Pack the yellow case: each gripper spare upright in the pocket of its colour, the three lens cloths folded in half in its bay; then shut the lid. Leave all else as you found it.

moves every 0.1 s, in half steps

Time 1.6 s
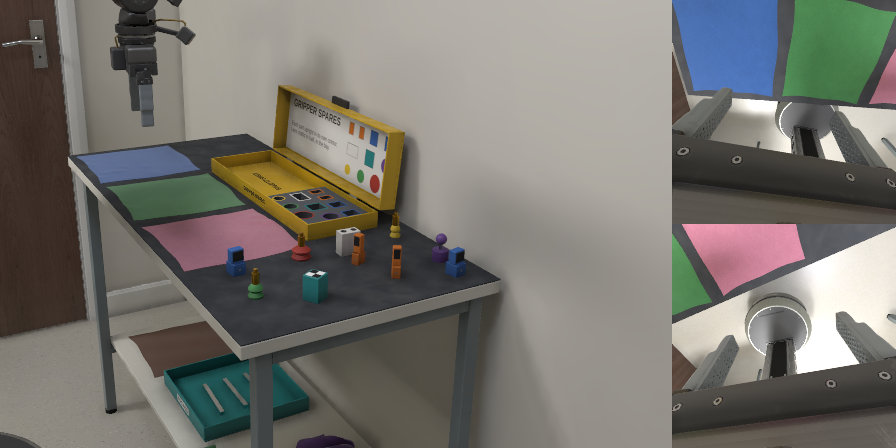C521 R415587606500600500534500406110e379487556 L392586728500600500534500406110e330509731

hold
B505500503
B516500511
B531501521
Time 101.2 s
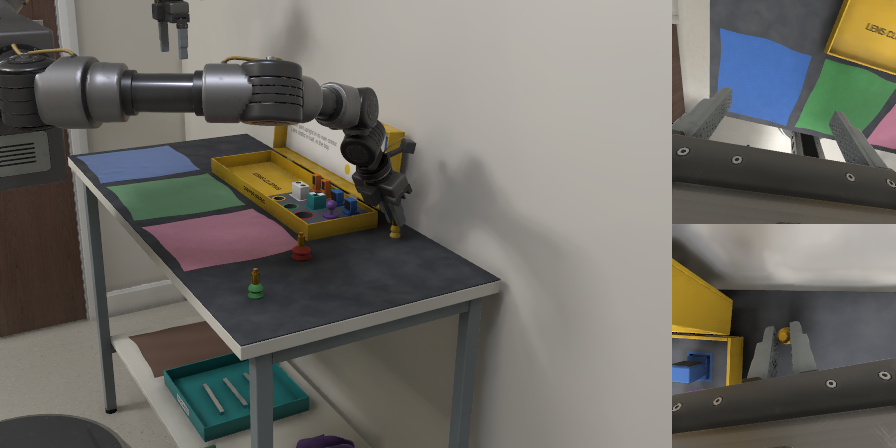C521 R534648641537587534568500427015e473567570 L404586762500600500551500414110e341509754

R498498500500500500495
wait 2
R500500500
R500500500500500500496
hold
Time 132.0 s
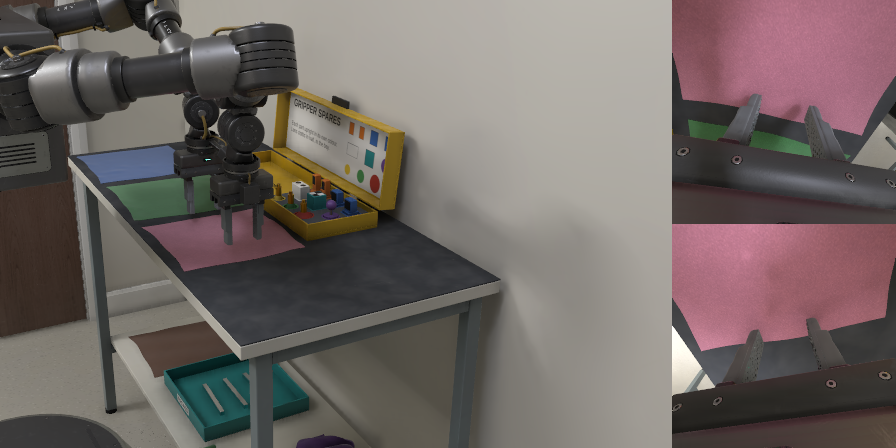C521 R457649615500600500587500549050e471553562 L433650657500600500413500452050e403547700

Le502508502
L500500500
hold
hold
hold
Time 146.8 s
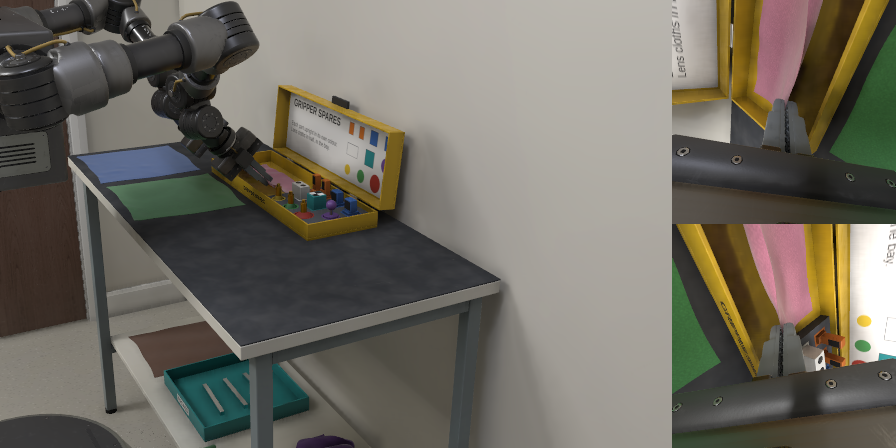C521 R465645696563570534562429533002e449555637 L442645738562571534438571467002e373557758

hold
hold
hold
hold
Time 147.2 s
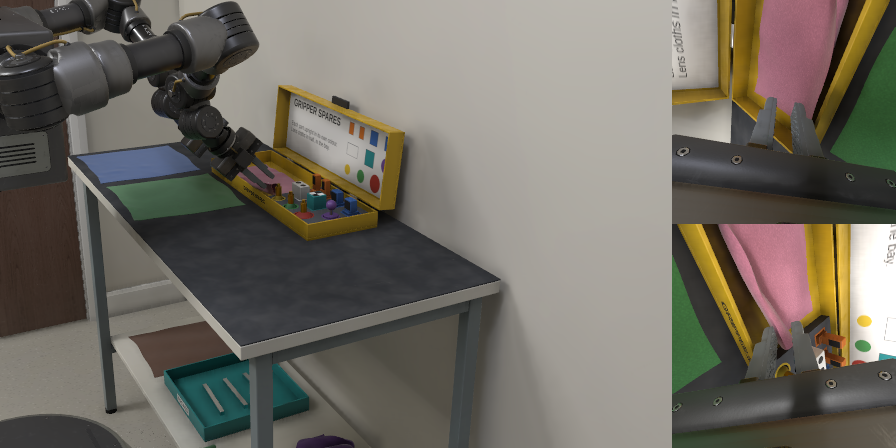C521 R465645696563570534562429533018e449555637 L442645738562571534438571467018e373556758

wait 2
R498494498 L496496498
R492488496 L492490496
R487480491 L484482493
R479474489500500500504 L479474489500500500504
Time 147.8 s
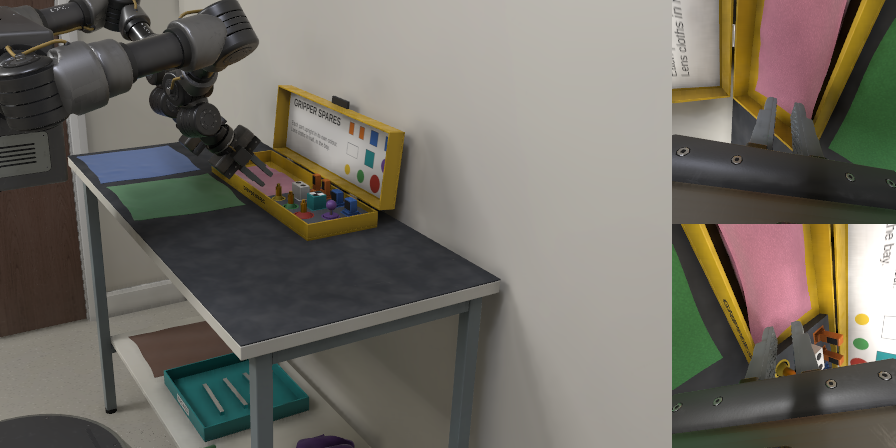C521 R464643695563570534562429533018e449553637 L440643738562571534437571467018e372555758

R473470486498500502500 L473468486498500500500
R471468484498500504511 L471468484498500502512
R467474484496500508500e486458501 L465476484495500510500
R461482482491502515508e482454503 L461484484491500517507
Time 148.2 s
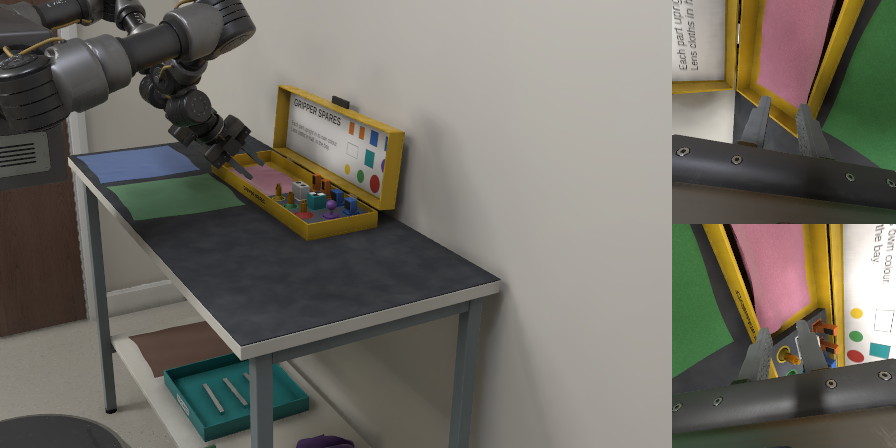C521 R458637692560573533564431534029e447547637 L434638735560573532436569466030e371549758

R453490481487502523500e490460495 L457490483489500523500
R447496481484502529508e501474488 L451496483484502529508
R447500479484502531500 L449498481484502531500
R447500479484502531505 L449500479484502531505
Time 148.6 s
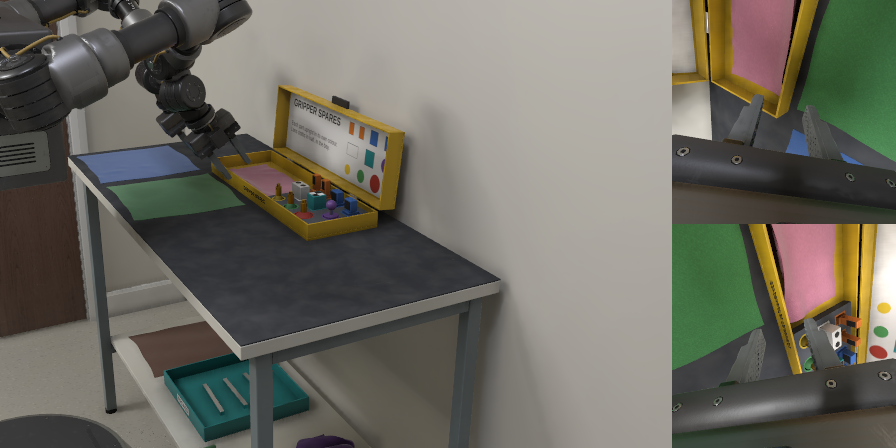C521 R448636688547585524576448539045e447541635 L425636731546585524424552460045e367543759

R445498479484502533500 L449500479484502531500e484476503
R443498478482502533500 L449500479482502533500
R443502478482502531500 L447502479482502533500
R443510476484500531500 L445508477484502531500
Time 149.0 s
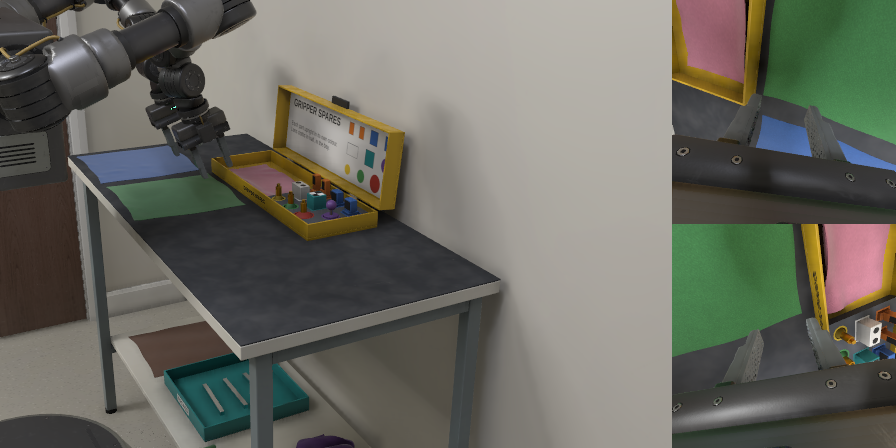C521 R438636684529595514584468543050e449540632 L415636727529595515416532457050e364540760

R444516472484500533500 L443516474484500531500
R446522471484500531500 L446522471484500531500
R454530473486500525500e510526499 L453530475486500527500
R463536482491500519500 L463536482491500519500
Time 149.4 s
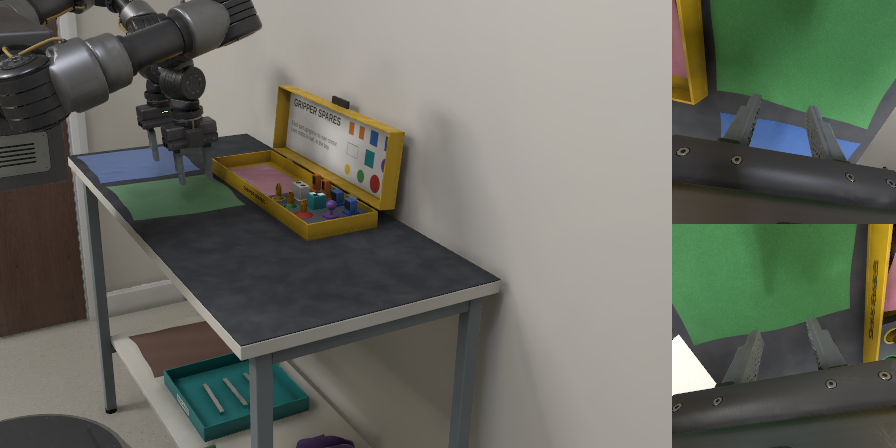C521 R426640679508600504589491545050e451545631 L404640722508600504411509455050e365542760

R477542489493500514500 L477542489493500512500
R490544495 L490544493e514528499
R498536498 L498536498500500502500
R500524500 L500524500
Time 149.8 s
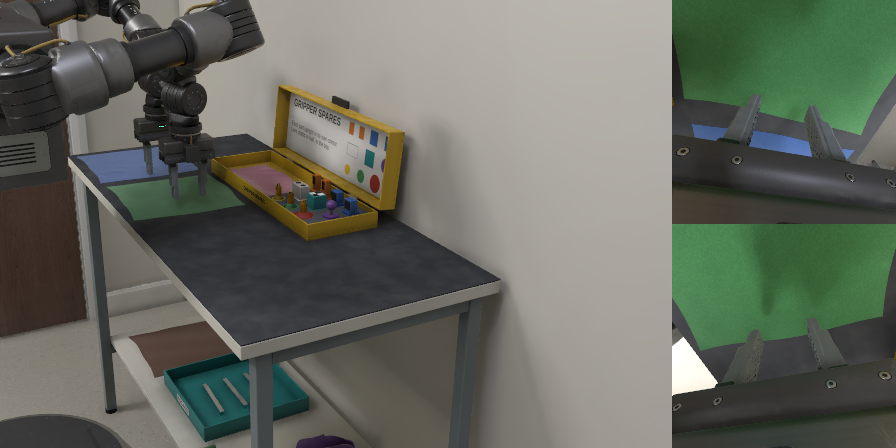C521 R422648677500600500589500545050e453552632 L400648720501600500411500455050e367547760

hold
L500504500
R500500500
hold
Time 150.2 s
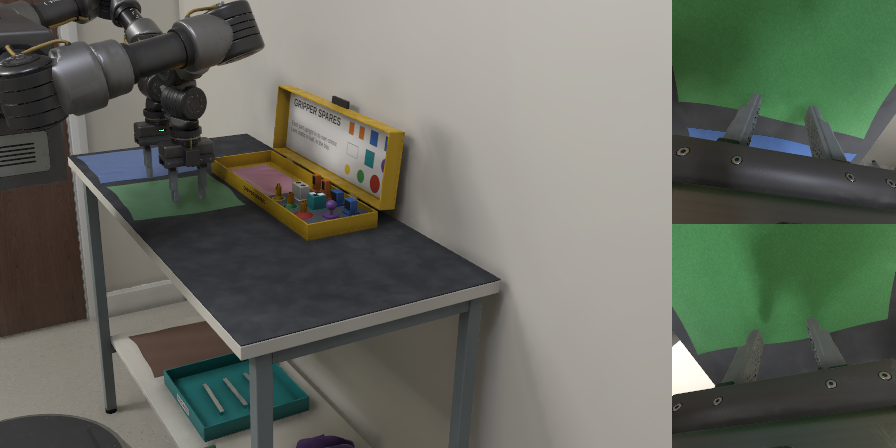C521 R422650677500600500589500545050e453553632 L400651720500600500411500455050e368549760

hold
R500506498 L500504500
R498514498 L500512500
R498522498 L500520500
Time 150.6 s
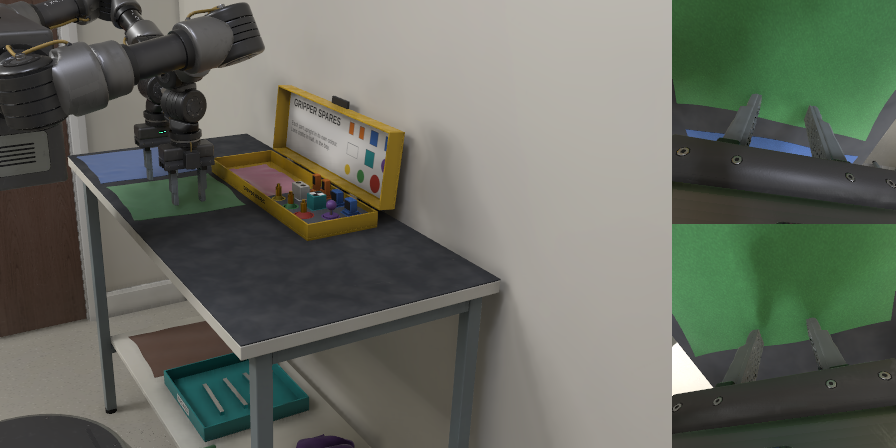C521 R422652677500600500589500545050e453554632 L400652720500600500411500455050e368550760

R498524500 L502522500
R500520500 L500518500
R500514500 L500512498
R500508500 L500508498
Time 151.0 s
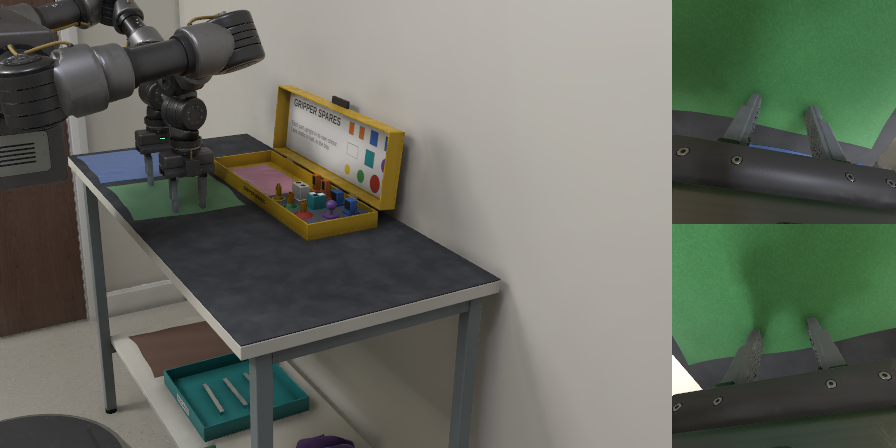C521 R422656677500600500589500545050e453557633 L401655720500600500411500455050e369553760

R500506500
L500504500
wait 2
R500506500502502502492 L500504500500500500492
hold
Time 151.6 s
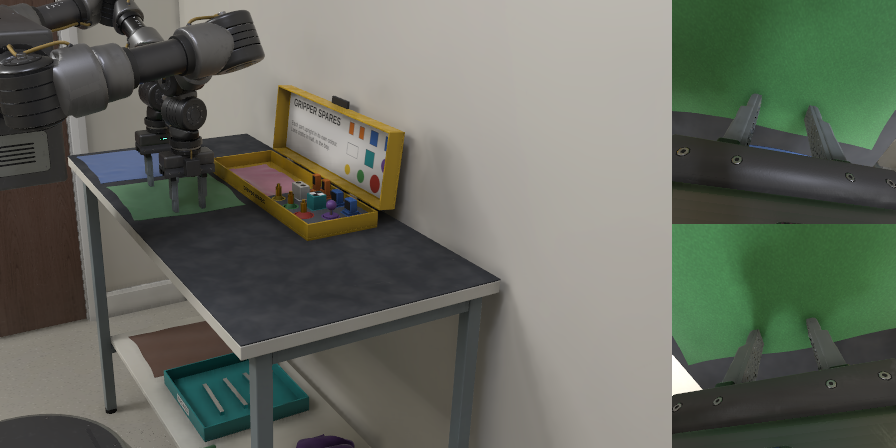C521 R422656677500600500589500545050e453557633 L401656720500600500411500455050e369553760

R500506500500500500500
hold
hold
hold
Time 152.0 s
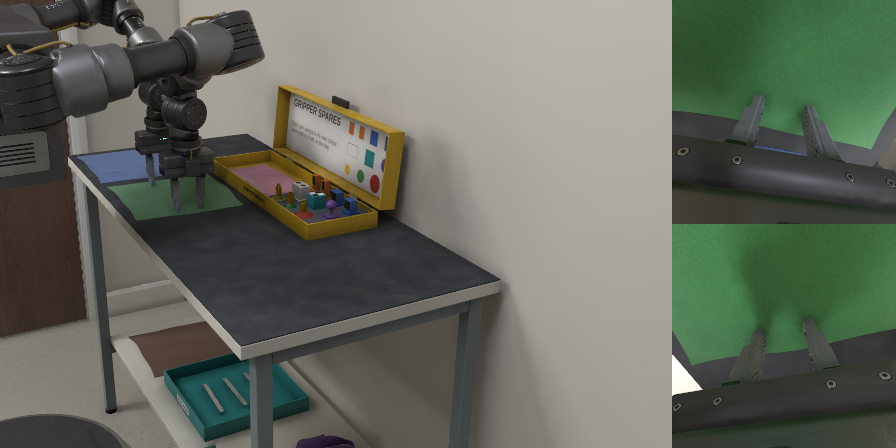C521 R422656677500600500589500545042e453557633 L400656720500600500411500455042e369553760

R500506500500500500493 L500504500498500500493
hold
hold
hold
